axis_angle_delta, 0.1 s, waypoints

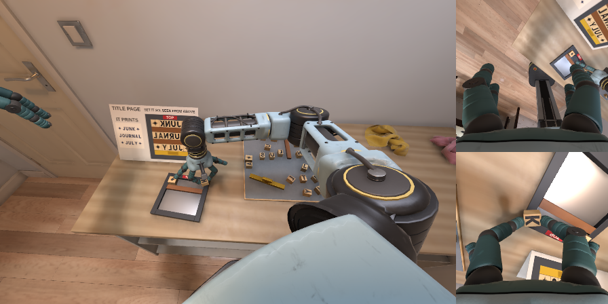R 437 -164 67, -1 0 -100, 29 96 0, 21, tips 18 -18 130, 19 20 132, -19 94 114, -19 -94 114. L 564 169 382, 0 0 -100, 0 -100 0, 112, tips 19 66 131, 19 -66 131, -19 -66 131, -19 66 131. Base. Head -36 50. Camera 117 -46 600, 52 -38 -77, -59 -81 0

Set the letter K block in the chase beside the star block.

right position: 5.3 6.5 0.0; rotation: 0.01 -0.01 1.00 45.0; gripper: 0.7; thumb: 0.1 0.5 -0.1; index: 0.0 -0.8 -0.2; middle: 0.0 0.0 0.0; ring: 0.0 0.0 0.0
left position: 0.0 -0.1 0.0; rotation: -0.98 -0.18 0.04 0.1
base: 0.0 0.0 0.0
head: 0.2 0.0
